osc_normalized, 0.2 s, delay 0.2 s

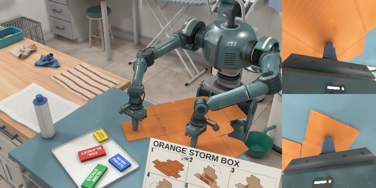R 618 -167 16, 9 1 -100, 0 -100 -1, 0. L 561 133 16, 21 -1 -98, 98 -1 21, 0. Base. Camera 1574 721 1086, -63 -55 -55, -64 77 -4

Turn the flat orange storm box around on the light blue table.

[-0.207, 0.003, 0.002, 0.000, 0.000, 0.000, 0.99, -0.003, 0.008, 0.001, 0.000, 0.000, 0.000, 1.00, 0.000, 0.000, 0.000]
